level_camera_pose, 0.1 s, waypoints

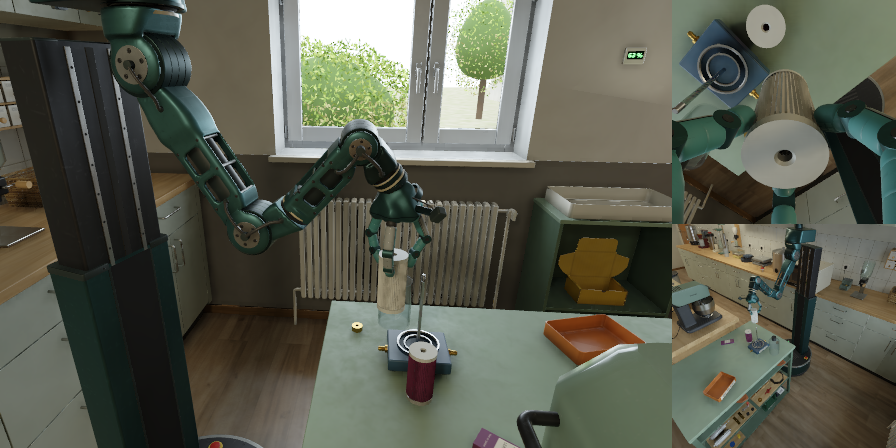R 111 346 709, 0 100 0, -98 0 -20, 49, tips 0 -32 152, 29 17 151, -29 17 152. Base. Camera 640, 0 35 94, 100 0 0
R528586427500600500402500480049t500500500i500500500m500500500 B500500500

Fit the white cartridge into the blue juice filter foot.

R532582432500600500402500482034t500514495i481489492m519489492
